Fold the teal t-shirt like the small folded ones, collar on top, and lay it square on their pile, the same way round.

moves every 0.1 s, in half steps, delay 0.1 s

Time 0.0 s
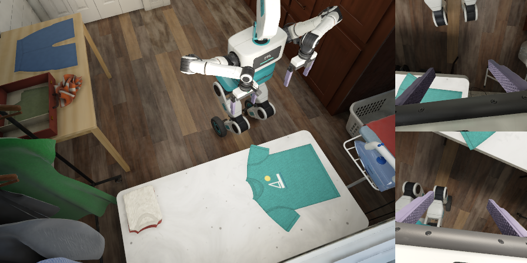C559 R546796458500600500414500449128e475733483 L619776488500600500586500551128e664722547

hold
R493496495498504500500
R484490487496510499500
R475484479494514501500
R470480474492516501500
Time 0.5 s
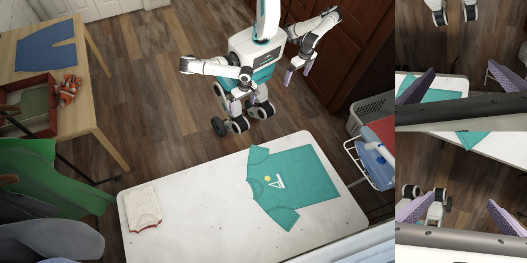C559 R543794456500600498412499453128e473733484 L619776488500600500586500551128e664722547

R468478472492520501500
R463476469492522501500
R459474466490522500500
R458472464487524502500
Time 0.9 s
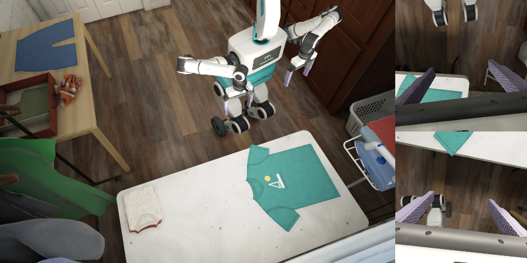C559 R536789450500600491405497468128e470736486 L619776488500600500586500551128e664722547

R456470462487526502500
R452468459487528502500
R450468459487528502500
R448466459487528502500
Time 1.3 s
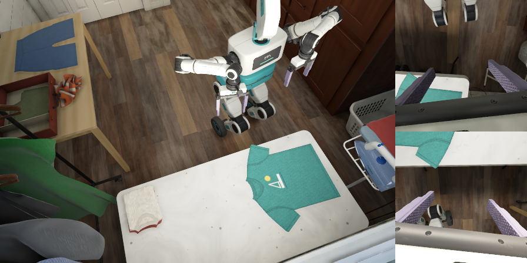C559 R525782441497598483401494488128e466737489 L619776488500600500586500551128e664722547

R448466459486528502500e498484526
R448466459486530502500e499478528
R448464459486530502500e501486518
R450468459488528500500e504486515
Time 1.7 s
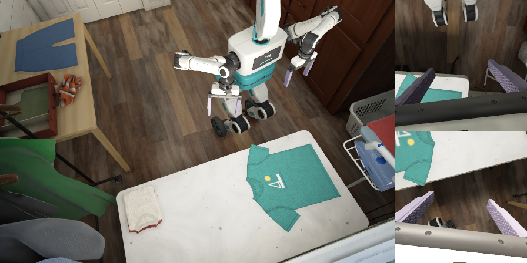C559 R514775432491596474401494511128e465735494 L619776488500600500586500551128e664722547

R452470461488526500500e508476524
R454468463487526502500e511474520
R455468466487526502500e508482510
R457474466487524502500e507488505
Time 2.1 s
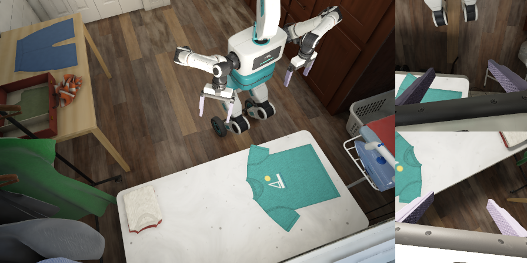C559 R503767423485594468405496532128e467731498 L619776488500600500586500551128e664722547

R461476469489520502500
R466476474490518500500
R470480476492518501500
R471482479494516501500
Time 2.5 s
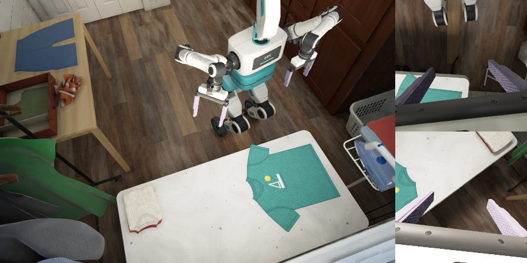C559 R495762417480591464411499546128e468729498 L619776488500600500586500551128e664722547

R482488485496510501500
R493496495
hold
R500500500
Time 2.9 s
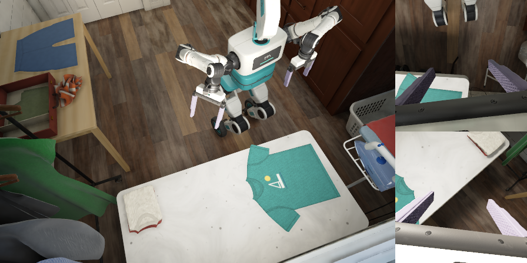C559 R492760414477590463415500552128e470727498 L619776488500600500586500551128e664722547

hold
B501500496
B502500484
B503500468
R496500501 L498500500 B505500454
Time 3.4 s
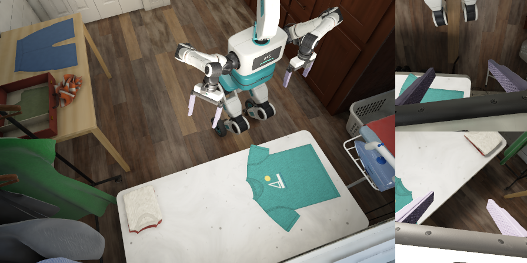C559 R487760416476590464416500555128e469727500 L617776486500600500588500548128e664722545

B507500443
L498500498 B508499435
B508499431
B508499431
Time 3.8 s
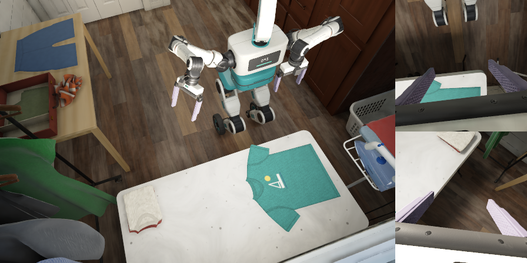C559 R462760431470590468427500569128e460728515 L603776475500600500595500531128e660722526

R500500502500502500500 B507500435
B506500442
B505500453
R500500498 B504500466
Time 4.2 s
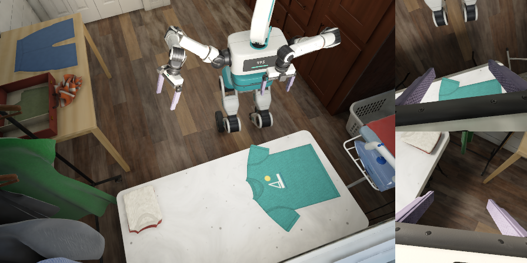C559 R439760451464590475443500582128e453728535 L586776468500600500599500513128e651722506

L502500500 B502500481
R502498498 B503500496
R504498499500498500500 B511500506
R503500496 B525500512
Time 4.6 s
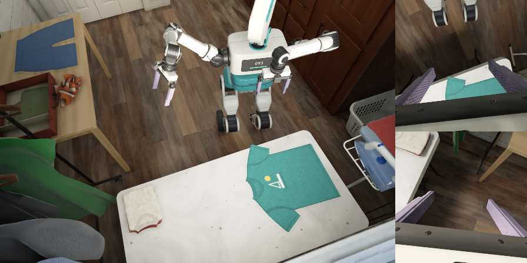C559 R435760456463590476446500584128e452728541 L582776466500600500600500508128e648722499

B538500516
B548501521
L502502498 B555501525
R502500498 B560502527
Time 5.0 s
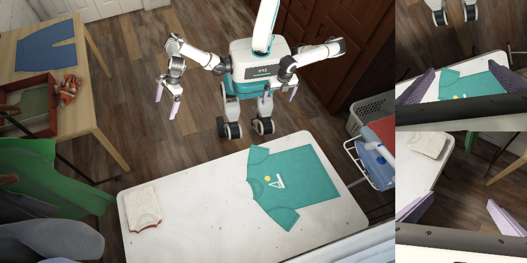C559 R443760430465590474441500581128e454728520 L589776449500600500599500514128e652722488

B561502527
B559501526
B553501524
B545501520
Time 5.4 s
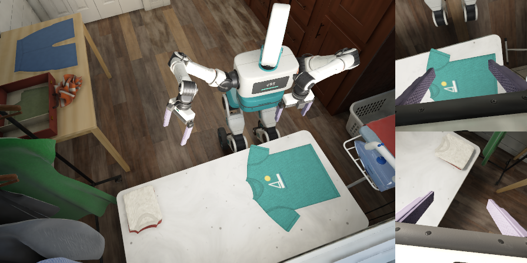C559 R457760393467590472435500576128e461728484 L601776424500600500598500522128e661722469

B535501515
R497498504 B522500510
B509500505
hold
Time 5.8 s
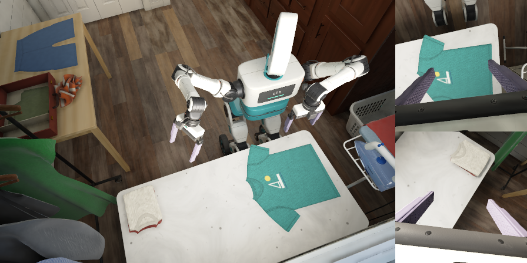C559 R466760375468590471432499573128e467727462 L609776412500600500597500526128e667722457

hold
hold
hold
hold
hold
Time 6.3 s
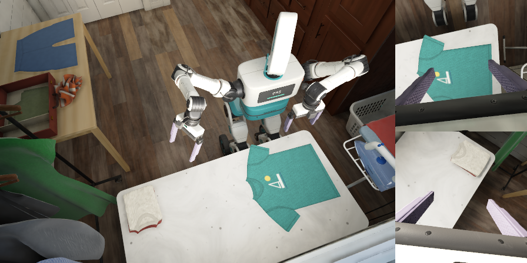C559 R466760376468590470432500573128e467728462 L608776412500600500597500526128e667722457

R500496500 L500496500
R500486500e500486500 L500486500e500486500
R500470500e500470500 L500470500e500468500
R500456500e500458500 L500458500e500458500
R500448500e504454499 L500450500e498456500
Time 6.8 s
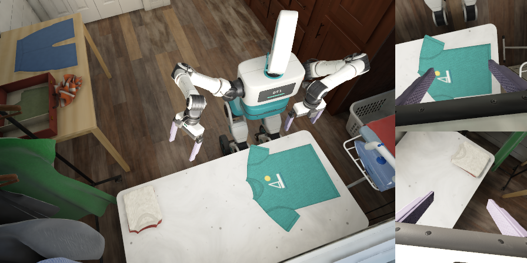C559 R466756375468590470431500573128e467724462 L608772412500600500597500526128e667719457

R500452500e504454501 L500452500e498458500
R500458500e502458500 L500456500e500460500
R500462500e500462500 L500460500e500460500
R500462500e498462500 L500462500e500460500
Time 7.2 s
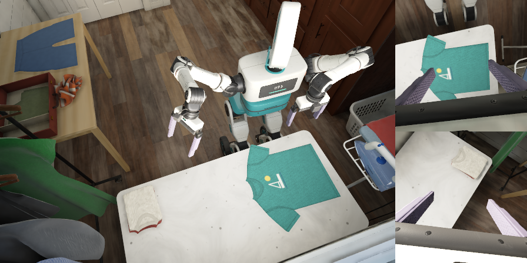C559 R466746375468590470432500573128e468714462 L609762412500600500597500526128e667709457

R500464500e498462502 L500464500e500460500
R500472500e496464501 L500472500e502462498
R500486500e496480501 L500486500e504476499
hold
